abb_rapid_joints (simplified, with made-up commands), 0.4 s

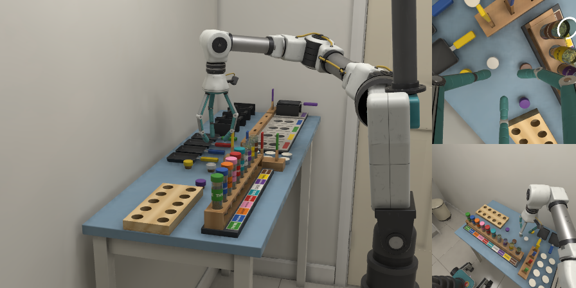R joints 116 61 -100 93 -81 96 94, 544 -311 976, 2 0 -100, -47 88 -1, 51, tips 0 -32 199, 28 16 199, -28 16 200. Torso joints 272. Base. Camera 96 1334 1467, 25 -92 -29, -97 -26 0
MoveAbsJ [115.5,60.9,-100.2,93.2,-80.9,95.6,94.2], v10, fine, tool0;
g_MoveTo 51.4;
Set_thumb [0.0,-31.8,199.4];
Set_index [27.8,16.1,199.3];
Set_middle [-28.0,16.2,199.7];
Set_torso [271.9];
Set_base [0.0,0.0,0.0];

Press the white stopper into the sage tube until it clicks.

MoveAbsJ [108.0,61.2,-103.0,89.2,-84.5,87.8,88.4], v300, fine, tool0;
g_MoveTo 52.0;
Set_thumb [0.0,-31.4,198.5];
Set_index [27.7,15.9,198.5];
Set_middle [-28.7,16.0,199.9];
Set_torso [275.3];
